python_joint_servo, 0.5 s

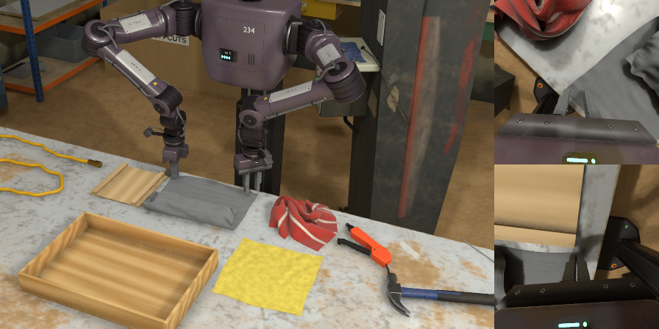R joints 89 36 -126 120 -58 -18 68, 322 -141 13, 0 0 -100, -98 -20 0, 3. L joints 91 35 -123 122 -62 -16 38, 321 130 36, 0 0 -100, 71 -71 0, 26. Torso joints 760. Base. Camera 1833 669 1114, -80 -29 -53, -37 93 3
right.servo_j([1.556, 0.628, -2.197, 2.098, -1.006, -0.321, 1.178])
right.gripper.move(0.003)
left.servo_j([1.588, 0.608, -2.142, 2.137, -1.079, -0.282, 0.667])
left.gripper.move(0.026)
torso.move(0.760)
base.move(0.000, 0.000, 0.000)

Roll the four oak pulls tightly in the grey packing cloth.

right.servo_j([1.553, 0.626, -2.198, 2.092, -1.005, -0.317, 1.173])
right.gripper.move(0.005)
left.servo_j([1.541, 0.588, -2.161, 2.108, -1.049, -0.322, 0.653])
